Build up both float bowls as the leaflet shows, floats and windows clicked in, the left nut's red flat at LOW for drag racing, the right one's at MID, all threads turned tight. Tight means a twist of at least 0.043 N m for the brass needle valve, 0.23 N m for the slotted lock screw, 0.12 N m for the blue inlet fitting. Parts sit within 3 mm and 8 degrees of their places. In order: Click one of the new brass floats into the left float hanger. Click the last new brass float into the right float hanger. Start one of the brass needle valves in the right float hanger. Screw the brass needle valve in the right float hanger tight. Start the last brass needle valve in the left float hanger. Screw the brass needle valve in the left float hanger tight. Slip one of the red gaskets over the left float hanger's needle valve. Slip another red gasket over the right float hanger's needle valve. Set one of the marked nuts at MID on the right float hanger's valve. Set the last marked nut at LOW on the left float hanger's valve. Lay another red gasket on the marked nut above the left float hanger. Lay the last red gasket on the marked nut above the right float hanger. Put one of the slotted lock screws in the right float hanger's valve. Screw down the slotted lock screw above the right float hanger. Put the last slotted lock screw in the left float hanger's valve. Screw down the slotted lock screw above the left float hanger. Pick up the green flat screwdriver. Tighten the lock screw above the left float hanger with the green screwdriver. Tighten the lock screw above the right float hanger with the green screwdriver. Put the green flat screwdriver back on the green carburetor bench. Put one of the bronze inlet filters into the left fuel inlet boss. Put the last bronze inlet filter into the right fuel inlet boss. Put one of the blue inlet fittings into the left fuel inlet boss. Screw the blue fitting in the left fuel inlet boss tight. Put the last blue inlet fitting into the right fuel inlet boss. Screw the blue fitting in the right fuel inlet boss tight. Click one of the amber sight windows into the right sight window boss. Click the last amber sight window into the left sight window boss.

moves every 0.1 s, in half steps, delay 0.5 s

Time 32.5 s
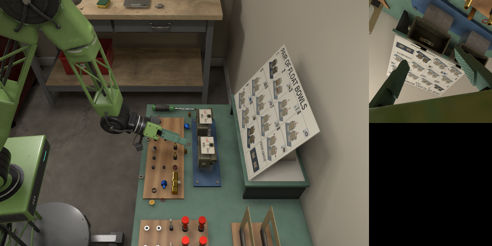C548 R500710416590543495474562574095e416571413

R499500504
hold
hold
hold
R490512481514506510500
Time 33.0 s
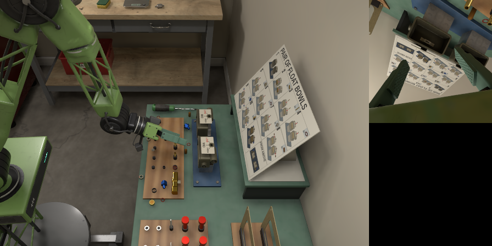C548 R500710416590542495475562574095e416571413

R478526461528512521500
R468538441540520529500
R460546430548528538500
R456550421549534542500
R456550421544536540500
R471552434533532536500
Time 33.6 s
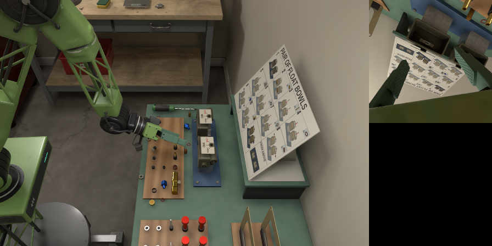C548 R499711415589545496474558577095e415571411

R486552450524528528500
R503544473513516516500
R515534491503504507500
R512518500
hold
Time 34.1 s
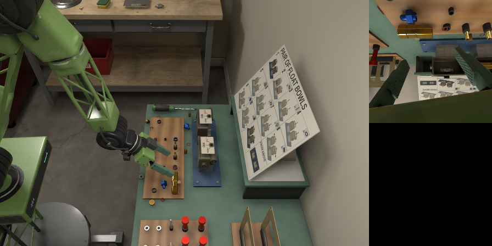C548 R489724396568573500487512598095e411567395

hold
hold
R508512500500502500500
R515522501
R519526503
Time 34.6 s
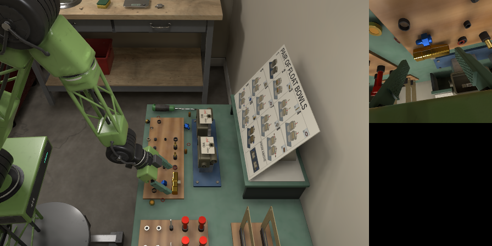C548 R489734389557582500499500600095e419572389

R515522501
R514520499
R512516500
R506508501
hold
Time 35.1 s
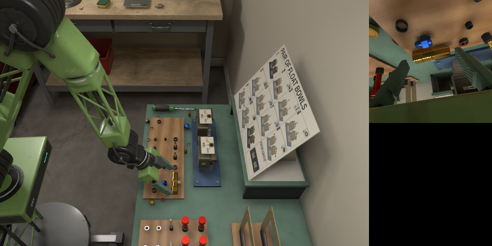C548 R491737389557582500500500600095e422574390

hold
R500500500500500500478
hold
hold
hold
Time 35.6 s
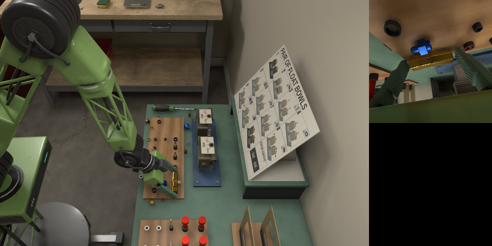C548 R494742389557582500500500600095e428578390

hold
hold
hold
R500500500500500500490
hold
